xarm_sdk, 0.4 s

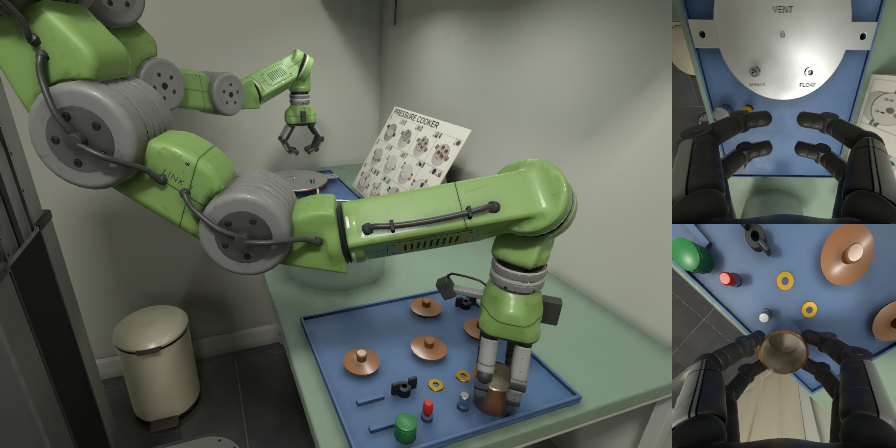R 554 -354 52, 0 0 -100, 62 78 0, 39, tips 19 -28 146, 18 27 146, -18 26 146, -18 -27 146. L 503 530 146, 0 0 -100, 100 -1 0, 24, tips 18 20 131, 18 -20 131, -18 -20 131, -18 20 131. Base. Camera 225 -689 465, 28 87 -41, 95 -31 -1
right.set_servo_cartesian([554.4, -354.2, 52.5, 179.9, -0.1, 141.3])
right.set_gripper_position(263)
right.move_thumb(18.6, -27.8, 146.1)
right.move_index(18.4, 27.2, 146.2)
right.move_middle(-18.4, 26.1, 145.7)
right.move_ring(-18.4, -26.7, 145.8)
left.set_servo_cartesian([502.8, 530.5, 145.8, -179.8, 0.1, 89.5])
left.set_gripper_position(161)
left.move_thumb(18.4, 19.9, 130.7)
left.move_index(18.4, -20.0, 130.7)
left.move_middle(-18.4, -20.0, 130.8)
left.move_ring(-18.4, 19.9, 130.5)
base.move(0.0, 0.0, 0.0)

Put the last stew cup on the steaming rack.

right.set_servo_cartesian([553.9, -354.0, 75.9, 179.9, 0.0, 141.3])
right.set_gripper_position(162)
right.move_thumb(18.4, -12.2, 141.3)
right.move_index(18.4, 4.0, 138.7)
right.move_middle(-18.4, 4.5, 138.5)
right.move_ring(-18.4, -4.2, 138.5)
left.set_servo_cartesian([502.7, 530.3, 145.8, -179.8, 0.2, 89.5])
left.set_gripper_position(163)
left.move_thumb(18.4, 20.0, 130.7)
left.move_index(18.4, -20.8, 130.7)
left.move_middle(-18.4, -20.8, 130.7)
left.move_ring(-18.4, 20.0, 130.5)
base.move(-0.2, 0.2, 0.0)
